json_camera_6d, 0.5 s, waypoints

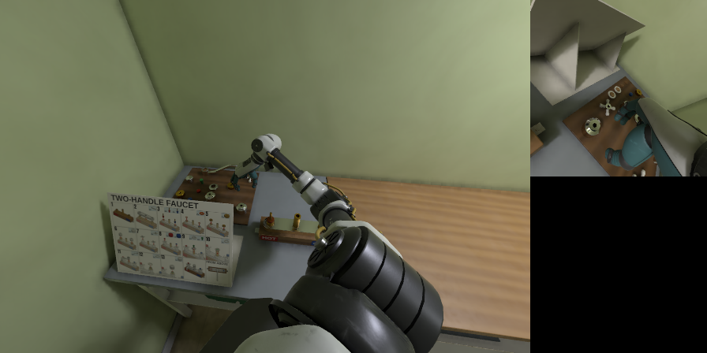R -84 43 769, 0 74 67, -99 9 -10, 51, tips 15 14 124, 24 80 125, 6 80 125, -10 40 66, -21 39 60. Base. Head -48 42. Camera 689, 0 -74 -67
{"arm": {"position": [-0.084, 0.043, 0.769], "rotation": [0.134, 0.662, -0.737, -0.991, 0.090, -0.099], "gripper": 0.051, "thumb": [0.015, 0.014, 0.124], "index": [0.024, 0.080, 0.125], "middle": [0.006, 0.080, 0.125], "ring": [-0.010, 0.040, 0.066], "little": [-0.021, 0.039, 0.060]}, "base": [0.000, 0.000, 0.000], "head": [-0.837, 0.733]}

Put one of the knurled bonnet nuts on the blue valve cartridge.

{"arm": {"position": [-0.137, 0.021, 0.840], "rotation": [-0.465, 0.599, -0.652, -0.885, -0.317, 0.339], "gripper": 0.051, "thumb": [0.015, 0.013, 0.124], "index": [0.024, 0.080, 0.125], "middle": [0.006, 0.080, 0.125], "ring": [-0.010, 0.040, 0.066], "little": [-0.021, 0.039, 0.059]}, "base": [0.000, 0.000, 0.000], "head": [-0.835, 0.733]}
